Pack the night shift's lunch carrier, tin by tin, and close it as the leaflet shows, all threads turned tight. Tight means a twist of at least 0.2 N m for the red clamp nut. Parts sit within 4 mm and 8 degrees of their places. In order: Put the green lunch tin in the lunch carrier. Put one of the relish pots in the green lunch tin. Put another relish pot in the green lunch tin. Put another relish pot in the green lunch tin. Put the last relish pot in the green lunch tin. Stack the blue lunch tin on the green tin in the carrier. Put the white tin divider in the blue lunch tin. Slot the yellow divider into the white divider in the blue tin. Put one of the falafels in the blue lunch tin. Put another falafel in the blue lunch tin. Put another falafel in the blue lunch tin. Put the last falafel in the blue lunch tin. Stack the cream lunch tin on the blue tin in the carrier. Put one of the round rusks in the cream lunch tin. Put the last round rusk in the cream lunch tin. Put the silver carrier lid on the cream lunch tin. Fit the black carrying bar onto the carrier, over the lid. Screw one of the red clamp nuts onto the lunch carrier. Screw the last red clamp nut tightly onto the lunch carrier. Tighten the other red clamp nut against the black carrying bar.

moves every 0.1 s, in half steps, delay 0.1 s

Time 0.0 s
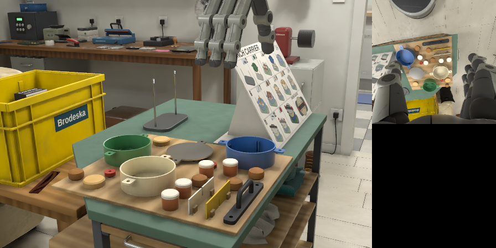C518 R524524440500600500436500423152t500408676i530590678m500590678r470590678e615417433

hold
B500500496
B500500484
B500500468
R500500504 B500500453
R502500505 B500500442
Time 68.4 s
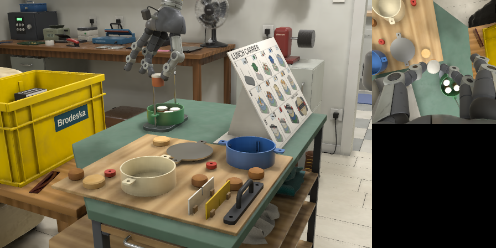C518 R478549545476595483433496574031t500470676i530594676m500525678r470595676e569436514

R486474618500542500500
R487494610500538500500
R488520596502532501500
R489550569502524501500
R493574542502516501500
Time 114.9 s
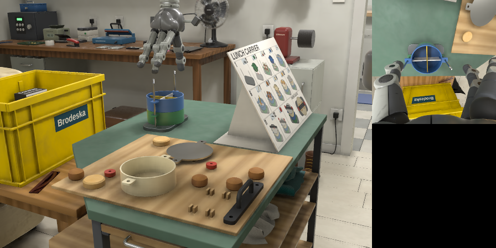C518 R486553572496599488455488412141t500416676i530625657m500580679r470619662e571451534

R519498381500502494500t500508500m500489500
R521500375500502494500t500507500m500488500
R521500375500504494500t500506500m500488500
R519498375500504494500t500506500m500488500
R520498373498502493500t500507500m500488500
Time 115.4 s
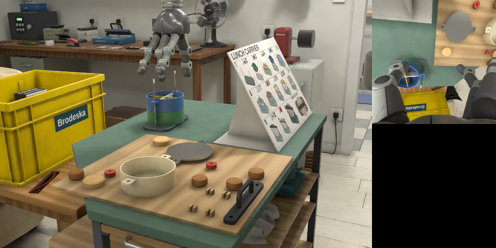C518 R491552538501599489452491413114t500427676i530625657m500564678r470625657e574436520

R520500373498502493500t500508500m500488500
R519500375498502495500t500509500m500488500
R519500375498502495500t500509500m500488500
R519504375500502494500t500509499m500488500
R519514375500504494500t500509499m500488500
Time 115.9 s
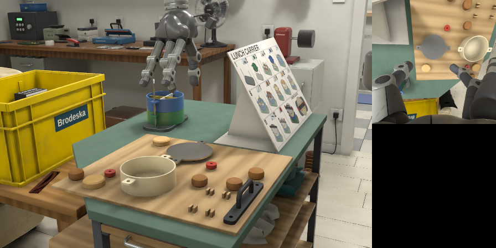C518 R497552503506599489449493414086t500438676i530625657m500547678r470625657e574428506

R518532377498504493500t500510500m500489500
R519554381498502493500t500510500m500495500
R518574389500502496500t500512500m500495500
R515584397500502496500t500512500
R514584416t500512500
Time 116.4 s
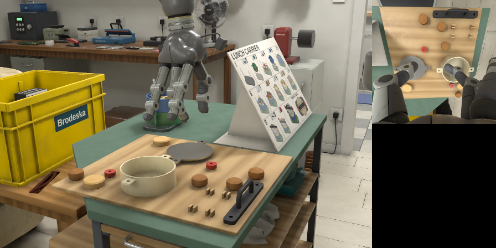C518 R502566470512599489446497416060t500452676i530625657m500535678r470625657e563433495

R509578441498500499500t500503500
R506558466t500502500i500498502m500494499r500499501
R503532486t500503500i500500499m500500499r500500499
R501512496t500505500i500500499m500501500
R499504502t500505500i500501499r500501499
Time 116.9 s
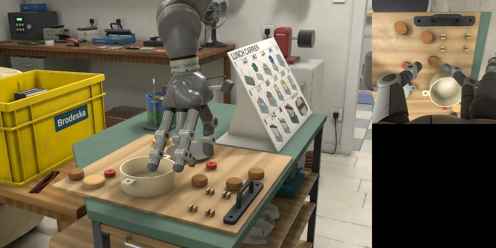C518 R504582458513598489446497416049t500459676i530623658m500531677r470623659e555440492

Rt500501499m500499500
Rt500504499i500498502m500492499r500502498
R500498500t500502500i500500501m500501500r500504496
hold
hold
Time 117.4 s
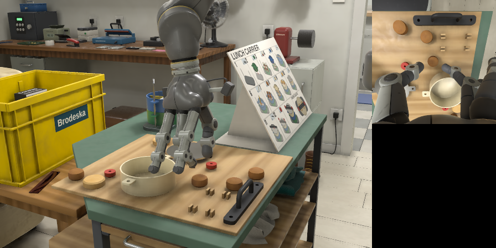C518 R503582459513598488446497416043t500464675i530624658m500530677r470621660e555440492

hold
hold
R500512500501502498500
R500526500
R500540500
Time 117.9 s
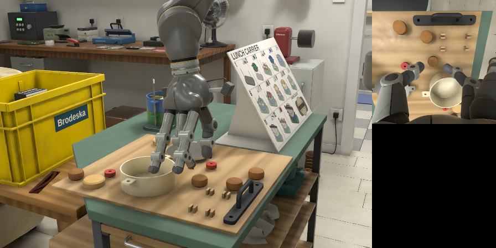C518 R503584459513598488445498416046t500464676i530625657m500534678r470621660e553442492

R499546502
R501538503
R500524500
R501512498
hold
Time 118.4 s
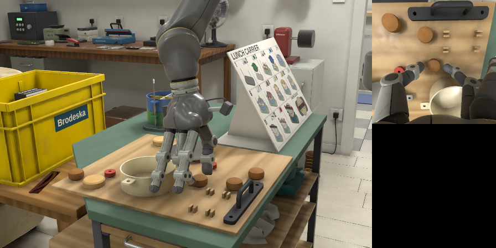C518 R503594459514598488445498416046t500464676i530625657m500534678r470621660e549448492

hold
Rt500504500m500496500r500503497
Rt500512500m500489500
Rt500501500m500498500
Rt500503499i500495504m500496499r500501499
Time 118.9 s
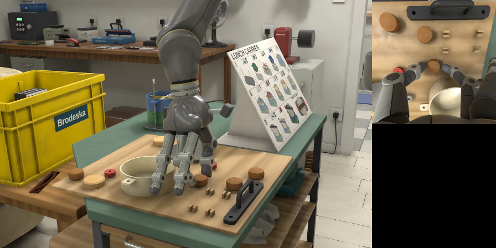C518 R503594459513598489445498416033t500470676i530625657m500527678r470620661e549447492

Rt500505500i500501500m500495500r500504496
Rt500505500m500496500
Rm500497501
Rt500501499i500500501m500498499r500504496
Ri500494505m500496498r500501499
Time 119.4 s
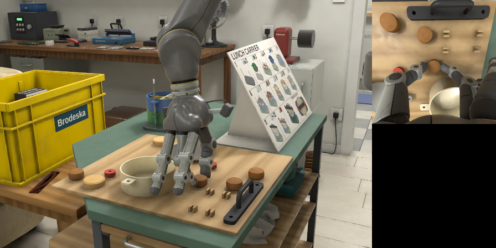C518 R503594459513598489445498416031t500472676i530625657m500526678r470620662e549447492

Rt500503499i500493506m500494498r500499500
Rr500499500
hold
Ri500502498r500502498
R500498500
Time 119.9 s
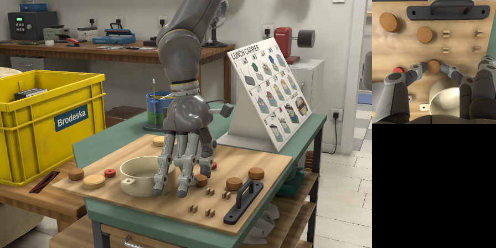C518 R503594459513598489445498416030t500472676i530614666m500525677r470612667e549447492

R500492500
R499482502
R500466506
R500452513500502500500
R495452530498506499500
